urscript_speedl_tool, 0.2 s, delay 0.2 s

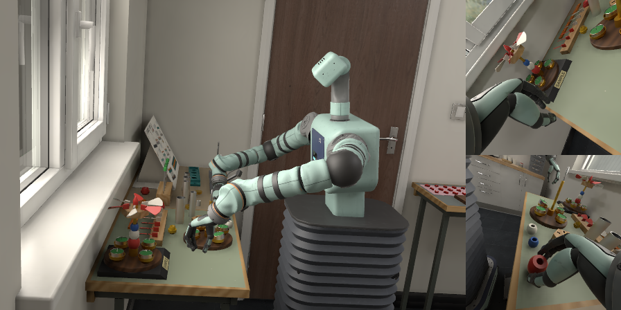R 28 669 1813, 38 91 -18, -43 0 -90, 35, tips 13 14 105, 20 62 105, 6 61 106. L -42 575 1258, 0 100 0, 93 0 -37, 19, tips 13 -24 105, 20 -55 105, 5 -55 105. Base. Camera 689, 2 23 97, 100 -9 0

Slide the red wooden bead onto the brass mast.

speedl(in_tool([0.000, 0.000, 0.000, 0.00, 0.00, 0.00]), a=5) # right
rq_move(203) # right
set_thumb([-0.005, -0.012, -0.004]) # right
set_index([0.000, 0.008, 0.001]) # right
set_middle([-0.005, 0.009, -0.003]) # right
speedl(in_tool([0.000, 0.000, 0.000, 0.00, 0.00, 0.00]), a=5) # left
rq_move(195) # left
set_thumb([0.000, 0.000, 0.000]) # left
set_index([0.000, 0.000, 0.000]) # left
set_middle([0.000, 0.000, 0.000]) # left
set_base([0.000, 0.000, 0.00])
